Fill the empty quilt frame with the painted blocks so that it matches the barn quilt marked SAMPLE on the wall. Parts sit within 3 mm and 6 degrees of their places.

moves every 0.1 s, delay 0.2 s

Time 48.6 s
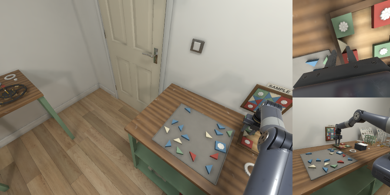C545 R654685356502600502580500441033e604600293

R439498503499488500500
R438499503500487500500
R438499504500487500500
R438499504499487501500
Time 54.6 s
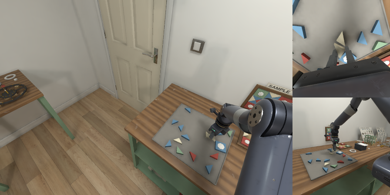C545 R603682347500600500584500555027e577565291

R560499483500491499500
R559499483500491500500
R558499483500491500500
R558500483500491499500
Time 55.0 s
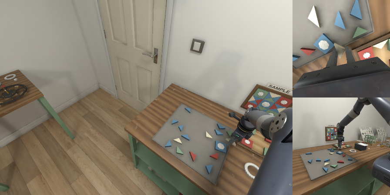C545 R628682340500600500575500566027e591569286

R553502484500492499500
R547504486500493499500
R531504491500496499500
R515504496500498499500
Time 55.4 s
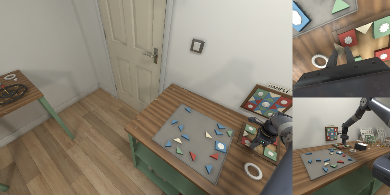C545 R653683333499600500566500575027e604577282

R505502498
R501500499
hold
hold
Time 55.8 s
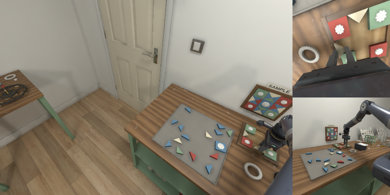C545 R662685331500600500562500578027e608583281

hold
hold
R499499500
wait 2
R499499499
hold
R499500499
R499502499
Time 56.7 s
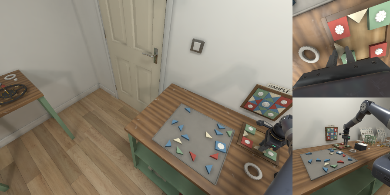C545 R662685331500600500562500578027e608583281

R499504499500501501500
R500505499
R500505499
R499505499
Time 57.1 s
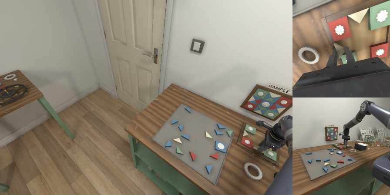C545 R662686331500600500563500578027e608583281

R499505499
R500505499
R500504500
R500504500
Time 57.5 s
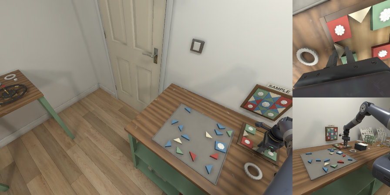C545 R662689331499600500563501578027e609585282

R499505499
R498504497
R498502497
hold
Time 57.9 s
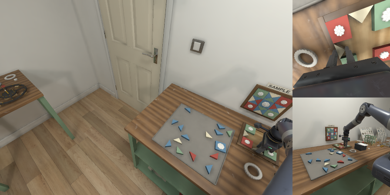C545 R662691331499600500563500578027e609586282

hold
hold
R499500498500500500510
R499500498500500500506
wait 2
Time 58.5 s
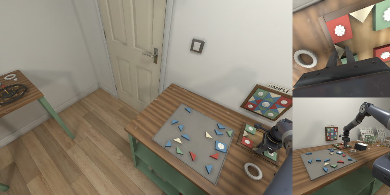C545 R662691330500600500563500578028e609586282

R500497500
R499492500
R495485501
R488479503501502500500
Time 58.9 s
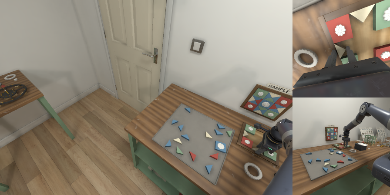C545 R662691330500600500563500578033e609586282

R475480508501505501507
R459488514502507502500
R448496518502508502500
R444498519503510502500
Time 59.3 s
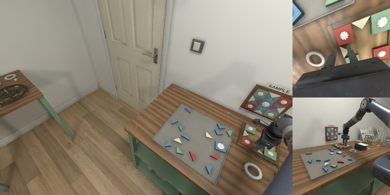C545 R654683333499600502567500574040e605579282

R443499520503510502500
R442499520503510502500
R442499520503510503500
R442499520503510503500
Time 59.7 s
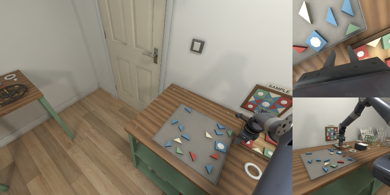C545 R629683342497600506577499564040e594571285

R445500519502509503500
R449501517502508503500
R461503512502506502500
R477503507501504501500
